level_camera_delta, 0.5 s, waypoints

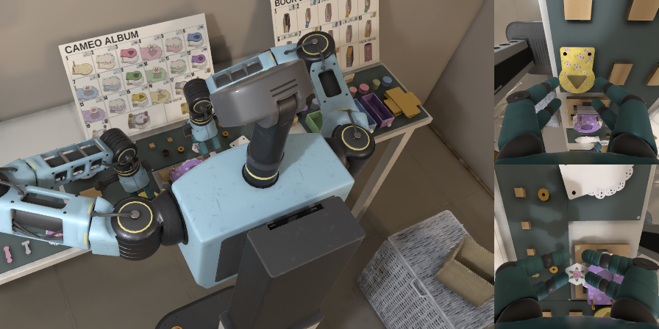R 16 1140 892, 12 99 8, 46 1 -89, 12, tips 19 -15 108, 19 14 107, -19 19 110, -19 -18 110. L -138 1134 717, 18 98 9, -46 0 89, 48, tips 19 32 131, 19 -32 131, -19 -32 131, -19 32 131. Base. Camera 1204, 10 80 59, 99 -12 0

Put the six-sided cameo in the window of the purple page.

R542516462498500500501t500501501i500500500m500494497r500506497 L500500500499501500501t500500500i500500500m500500500r500500500 B500500500
